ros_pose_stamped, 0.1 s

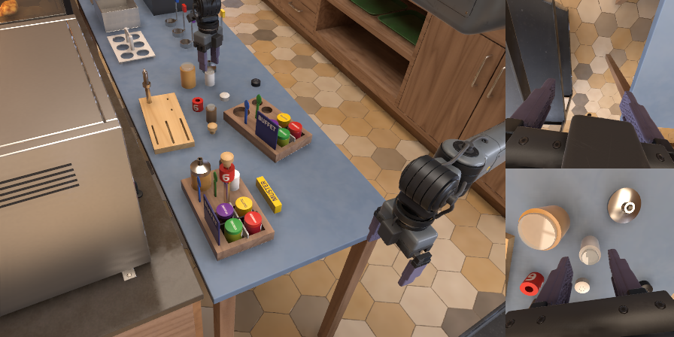R 323 -612 84, 0 0 -100, -84 -54 0, 51. L 255 298 179, 0 0 -100, 0 -100 0, 94. Base. Camera 698 591 851, -30 -64 -71, -92 38 5
right_pose: {position: {x: 0.3227, y: -0.6118, z: 0.0841}, orientation: {x: -0.877, y: 0.481, z: -0.001, w: 0.001}}
right_gripper: {position: 0.0510}
left_pose: {position: {x: 0.2546, y: 0.2983, z: 0.1788}, orientation: {x: -1.000, y: 0.000, z: 0.000, w: 0.000}}
left_gripper: {position: 0.0940}
base: {forward: 0.0000, left: 0.0000, turn_left: 0.000}

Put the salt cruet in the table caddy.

right_pose: {position: {x: 0.3227, y: -0.6104, z: 0.0801}, orientation: {x: -0.877, y: 0.481, z: -0.001, w: 0.001}}
left_pose: {position: {x: 0.2546, y: 0.2982, z: 0.1789}, orientation: {x: -1.000, y: 0.000, z: 0.000, w: 0.000}}
base: {forward: 0.0000, left: 0.0001, turn_left: 0.000}
